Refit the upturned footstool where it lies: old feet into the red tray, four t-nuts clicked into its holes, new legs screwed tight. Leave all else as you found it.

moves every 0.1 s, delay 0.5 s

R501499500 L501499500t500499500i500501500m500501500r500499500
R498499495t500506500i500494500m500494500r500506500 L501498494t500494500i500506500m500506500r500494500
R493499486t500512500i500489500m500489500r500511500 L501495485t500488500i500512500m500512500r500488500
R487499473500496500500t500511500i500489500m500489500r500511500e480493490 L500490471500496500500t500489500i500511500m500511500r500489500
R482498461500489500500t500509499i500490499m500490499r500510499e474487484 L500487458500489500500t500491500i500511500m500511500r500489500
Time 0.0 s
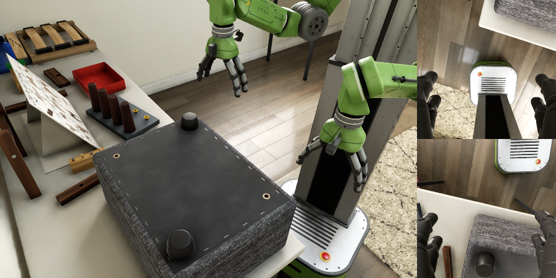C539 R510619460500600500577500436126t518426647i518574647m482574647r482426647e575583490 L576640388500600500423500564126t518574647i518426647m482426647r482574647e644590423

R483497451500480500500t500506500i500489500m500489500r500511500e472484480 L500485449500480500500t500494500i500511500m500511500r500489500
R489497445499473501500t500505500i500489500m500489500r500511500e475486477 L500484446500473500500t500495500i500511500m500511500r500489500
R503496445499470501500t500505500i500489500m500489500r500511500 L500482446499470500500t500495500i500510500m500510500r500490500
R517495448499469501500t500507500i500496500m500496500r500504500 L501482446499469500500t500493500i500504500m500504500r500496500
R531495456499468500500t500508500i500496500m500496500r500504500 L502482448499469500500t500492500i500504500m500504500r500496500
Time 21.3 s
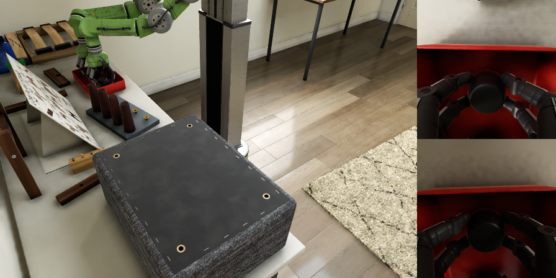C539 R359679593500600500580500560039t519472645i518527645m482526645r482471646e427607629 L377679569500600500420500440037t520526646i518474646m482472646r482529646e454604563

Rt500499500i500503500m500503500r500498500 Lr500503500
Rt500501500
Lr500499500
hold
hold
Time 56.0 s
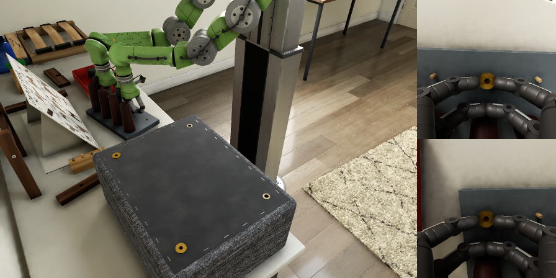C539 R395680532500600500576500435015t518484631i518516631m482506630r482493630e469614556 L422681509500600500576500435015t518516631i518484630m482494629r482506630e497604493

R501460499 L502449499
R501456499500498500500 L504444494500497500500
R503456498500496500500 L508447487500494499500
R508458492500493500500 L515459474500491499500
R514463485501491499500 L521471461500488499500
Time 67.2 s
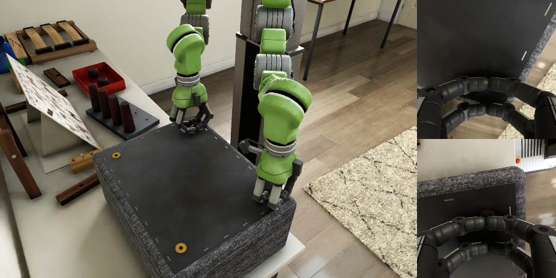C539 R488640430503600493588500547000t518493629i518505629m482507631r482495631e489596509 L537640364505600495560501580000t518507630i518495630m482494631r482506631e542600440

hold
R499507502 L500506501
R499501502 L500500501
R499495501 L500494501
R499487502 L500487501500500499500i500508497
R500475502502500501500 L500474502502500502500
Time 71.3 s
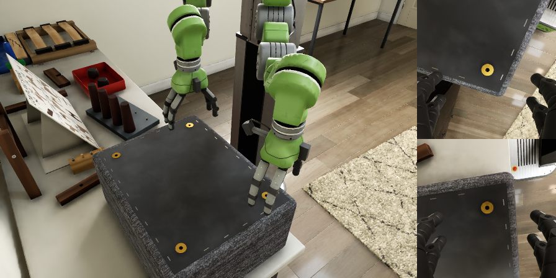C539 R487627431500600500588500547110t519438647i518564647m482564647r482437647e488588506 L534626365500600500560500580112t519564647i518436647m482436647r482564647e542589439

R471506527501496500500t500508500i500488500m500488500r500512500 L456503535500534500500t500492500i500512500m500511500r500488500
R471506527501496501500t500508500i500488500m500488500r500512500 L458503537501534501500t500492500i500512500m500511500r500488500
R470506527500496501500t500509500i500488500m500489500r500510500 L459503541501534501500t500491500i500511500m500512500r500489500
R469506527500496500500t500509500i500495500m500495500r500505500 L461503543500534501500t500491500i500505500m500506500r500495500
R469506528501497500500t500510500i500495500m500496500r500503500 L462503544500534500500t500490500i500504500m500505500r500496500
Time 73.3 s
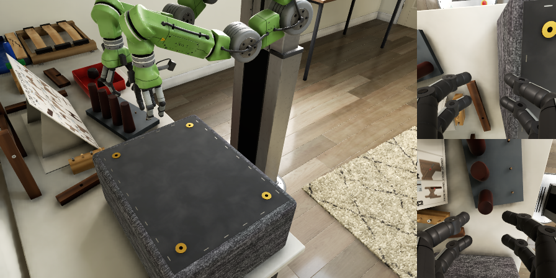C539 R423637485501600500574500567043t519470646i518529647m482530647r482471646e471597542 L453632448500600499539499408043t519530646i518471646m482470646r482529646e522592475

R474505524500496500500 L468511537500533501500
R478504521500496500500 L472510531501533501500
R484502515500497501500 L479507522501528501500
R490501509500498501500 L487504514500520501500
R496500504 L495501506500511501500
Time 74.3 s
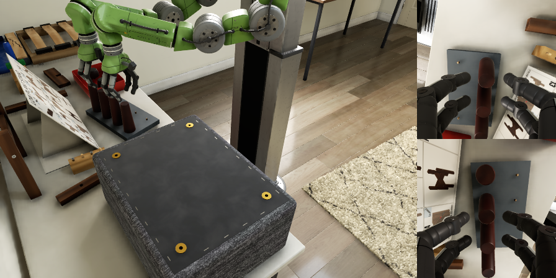C539 R397642508500600499566500575044t519470646i518530647m482530646r482470646e462597547 L424642485501600499435500424043t519530646i518471646m482470646r482529646e500589484

hold
R502499499 L502499499
L502499498
hold
R502499500
hold
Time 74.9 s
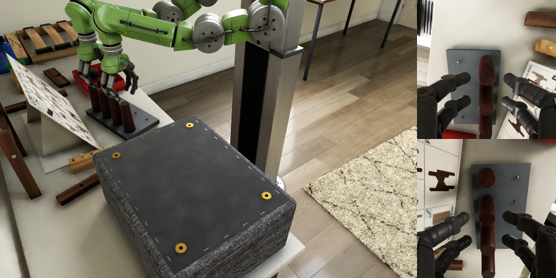C539 R397642508500600500566500575044t519470646i518530647m482530646r482470646e462597547 L424642485500600500434500425043t519530646i518471646m482470646r482529646e501589484

hold
R501509500t500502500i500496500m500497500r500503500 L501510500t500498500i500503500m500503500r500497500
R501522500t500508498i500488497m500488497r500511497 L501522500t500491498i500512497m500513497r500488497
R501537500t500503499i500495499m500495499r500504499 L502537499t500497500i500504500m500504500r500496500
R501546500t500499501i500503501m500503501r500498501 L501546499t500502501i500497501m500498501r500503501
R502548500 L502549500
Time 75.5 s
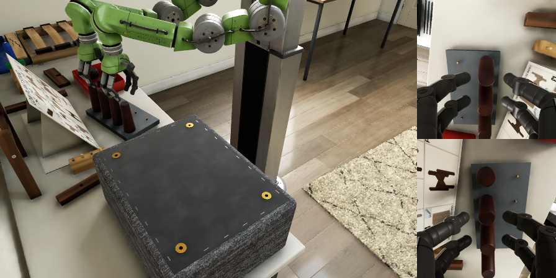C539 R398642508500600500566500575044t519470646i518530647m482530646r482470646e462597547 L424642485500600500434500424043t519530646i518471646m482470646r482529646e501589484

R502542500r500496501 L501542500
R501531500500500501500t500499500i500502500 L502532500m500498500
R502521500 L501521500
R501510499 L502510500
L501503500
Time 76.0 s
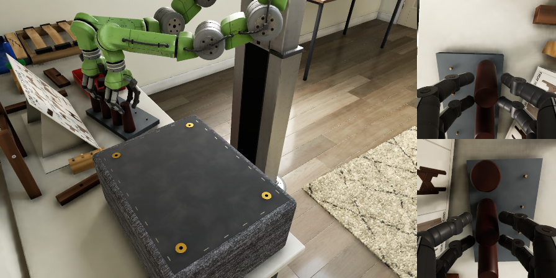C539 R398661508501600500566499576038t519472647i518527647m482527646r482473646e463604547 L424661484501600500434500424039t519528647i518473646m482473647r482527646e501596484

hold
Rt500503500i500497500m500497500r500503500 Lt500497500i500503500m500503500r500497500
Rt500505500i500495500m500495500r500505500 Lt500494500i500505500m500505500r500495500
Rt500505500i500495500m500495500 Li500505500m500505500r500495500
Rt500505500i500495500m500495500r500505500 Lt500494500i500505500m500505500r500495500
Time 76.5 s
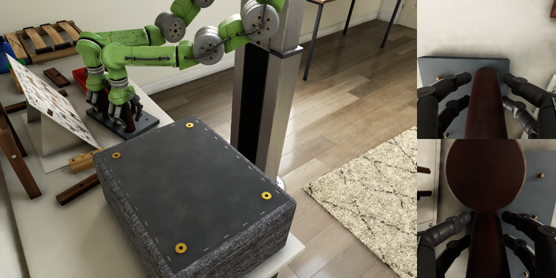C539 R397671507500600500566500575041t519471647i518528647m482528647r482471647e464607547 L424671485500600500434500424041t519529647i518472647m482472647r482528647e501599484

Rt500505500i500495500m500495500r500505500 Lt500494500i500505500m500505500r500495500
Rt500505500i500495500m500495500r500505500 Lt500494500i500505500m500505500r500495500
Rt500505500i500495500m500494500r500505500 Lt500494500i500505500m500505500r500495500
Rt500501500i500498500m500499500r500505500 Lt500498500i500501500m500502500r500499500
Rt500505498i500493497m500492497r500506498 Lt500492497i500512496m500512496r500488496
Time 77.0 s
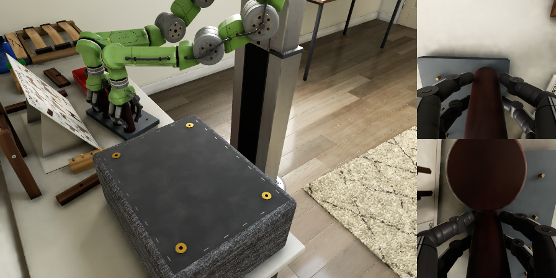C539 R398671507500600500566500575030t519477647i518523647m482523647r482476646e464607547 L424671484500600500434500424029t519522647i518477647m482477647r482523647e501599484

Rt500513495i500482493m500481492r500517493 Lt500484493i500523490m500523490r500478490
Rt500520491i500472487m500471486r500526487 Lt500479489i500530485m500530485r500471485
Rt500520491i500471486m500471486r500528486 Lt499480490i500528486r500473486
Ri500473487r500527487 Lt499482491m500528487r500473487
Ri500473487
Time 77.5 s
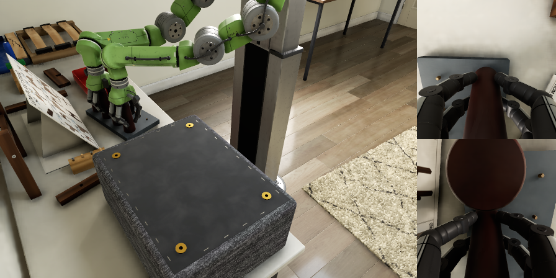C539 R398671507500600500566500576022t519481647i518520647m482520647r482481647e464607547 L424671484500600500434500424021t519517647i518481647m482480647r482519647e501599484

Rm500473487
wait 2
R502496500 L501496500
R502493500 L501493500
R501489500 L502489500
R501485500 L502485500
R501482500 L501476500
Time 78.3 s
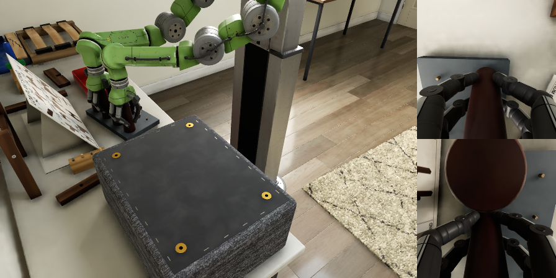C539 R398671507500600500566500575017t520484646i518517646m482517646r482483646e464607547 L424671484500600500434500424016t519515646i518482646m482482646r482517646e501599484

R501482500500499500500 L501469500500499500500
R501478500500495500500 L501457500500489500500
R501473500500489500500 L502448499500477500500
R501470500500483500500 L502444496500464500500
R502470500500478500500 L503446490500456499500
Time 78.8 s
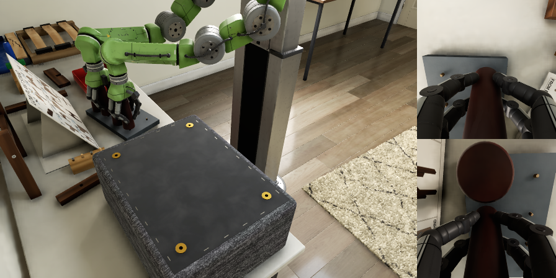C539 R398666507500600500566500576017t520484646i518517646m482517646r482483646e464606548 L424665484500600500434500425016t519515646i518482646m482482646r482517646e502598484

R502470500501476500500 L506455475500451499500
R501470499501475500500 L508465460500450499500
R502471497500476499500 L510477450500450499500
R502471495500476499500 L510482446500450500500
R504472493500476500500e496490497 L511485446500450500500e501492478
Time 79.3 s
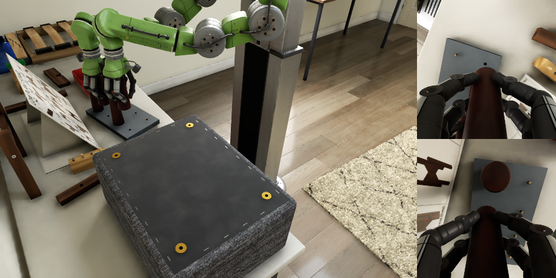C539 R398653508500600499547501588017t520484646i518517646m482517646r482483646e464601547 L425640483499600500475500403016t519515646i518482646m482482646r482517646e501591483

R506473489500475500500e497498496 L512485446500450500500e500487478
R507476485500475500500t498518492i501473487m501473487r501527487e496501494 L512485446500451499500e500485478
R507479481501476500500i501473487m501473487r501527487e495500493 L511486446500451500500e498486477
R508483478501476500500i501473487m501473487r501527487e495498490 L511488445499451500500e497488476
R509485476500476499500i501473487m501473487r501527487 L511490445499451500500e496492475
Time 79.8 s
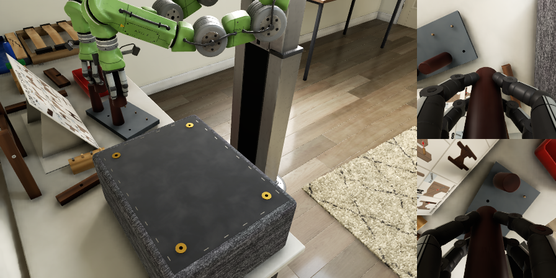C539 R398638506500600500505500600017t520484646i518517646m482517646r482483646e462594546 L429627458500600500560500420016t519515646i518482646m482482646r482517646e501587473

R509486476500475499500i501473487m501473487r501527487e496492492 L512493445500451500500t498483492i501528486m501528486r501474487e495492473
R510485476500475500500i501473487m501473487r501527487 L511495446500451500500i501528486m501528486r501474487e495494472
R510487477500476500500i502473487m502473487r502527487 L512497446499451500500i501528486m501528486r501474487e494497471
R509486477500476500500i502473487m502473487r502527487 L511495446499451500500i501527487m501528487r501474488
R509488480500476500500i502473487m502473487r502527487 L510496451499450500500i501527487m501528487r501474488
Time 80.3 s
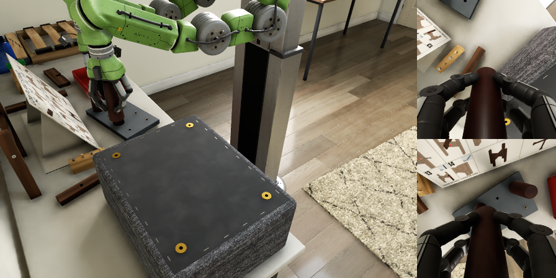C539 R402628496500600500462500592017t519484646i518517646m482517646r482483646e460592540 L434621430500600500600500497016t519515646i518482646m482482646r482517646e501581461

R508488482499476500500i502473487m502473487r502527487 L509497459499452500500i501527487m501528487r501474488
R506492488499480500500i502473487m502473487r502527487 L507498470499460500500i501527486m501528486r501474487
R504494492499486500500i502473487m502473487r502527487 L505497481499470501500i501527486m501528486r501474487
R502496497500492500500i502473487m502473487r502527487 L503497492499483501500i501527487m501528487r501474488
Ri502473487m502473487r502527487 Li501527487m501528487r501474488
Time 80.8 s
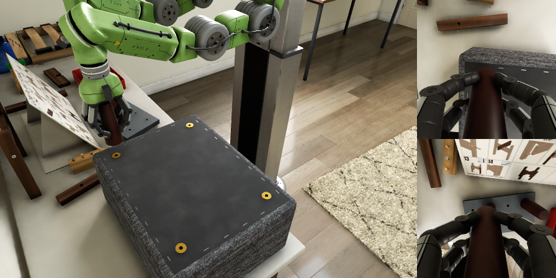C539 R406622483500600500426500567017t519484646i518517646m482517646r482483646e459585533 L439620401500600501565499576017t519515646i518482646m482482646r482517646e498578446

Ri502473487m502473487r502527487 Li501527487m501528487r501474488
Ri502473487m502473487r502527487 Li501527487m501528486r501474487
Ri502473487m502473487r502527487 Li501527487m501528486r501474487
Ri502473487m502473487r502527487 L501499501i502527487m502528487r502474488
R501499502i502473487m502473487r502527487 Li502527487m502528487r502474488
